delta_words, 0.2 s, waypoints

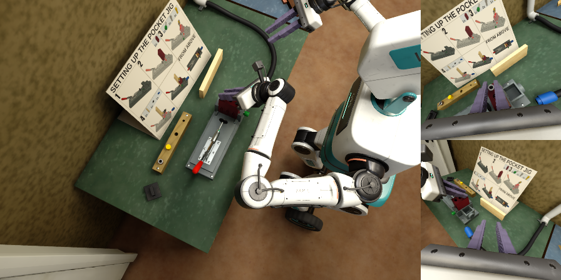R 208 961 710, -70 70 -14, -19 0 98, 29. L 50 1041 523, -59 74 34, 70 25 67, 18. Base. Camera 2015, 0 95 32, 100 0 0

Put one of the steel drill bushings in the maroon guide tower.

R right 0 L down 2 tipaway 0 open 15 B500500500
